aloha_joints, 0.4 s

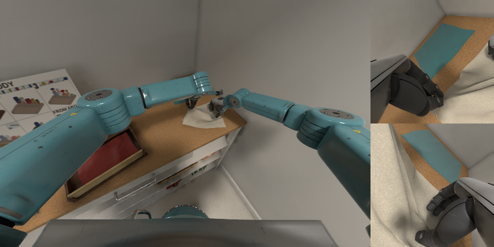R joints 75 28 -91 59 70 -32 14, 651 -174 816, 3 2 -100, 90 43 4, 41, tips 15 19 125, 21 74 126, 4 75 126. L joints 83 -4 -87 62 38 -84 87, 599 -29 921, 1 0 -100, -95 -31 -1, 0, tips 15 -38 124, 22 -46 124, 3 -44 124. Torso joints 311. Base. Head 0 52. Camera 141 0 1360, 62 0 -79, 0 -100 0
[1.444, -0.061, -1.516, 1.081, 0.667, -1.461, 1.517, 0.00, 0.015, -0.038, 0.124, 0.022, -0.046, 0.124, 0.003, -0.044, 0.124, 1.312, 0.483, -1.590, 1.025, 1.223, -0.559, 0.238, 0.43, 0.015, 0.019, 0.125, 0.021, 0.074, 0.126, 0.004, 0.075, 0.126, 0.311, 0.000, 0.000, 0.000, 0.002, 0.907]

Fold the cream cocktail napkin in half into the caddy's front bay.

[1.445, -0.062, -1.515, 1.082, 0.667, -1.463, 1.517, 0.00, 0.018, -0.059, 0.115, 0.019, -0.033, 0.117, 0.004, -0.039, 0.121, 1.307, 0.472, -1.587, 1.004, 1.232, -0.552, 0.223, 0.82, 0.016, -0.006, 0.123, 0.021, 0.094, 0.125, 0.004, 0.094, 0.125, 0.311, 0.000, 0.000, 0.000, 0.000, 0.907]
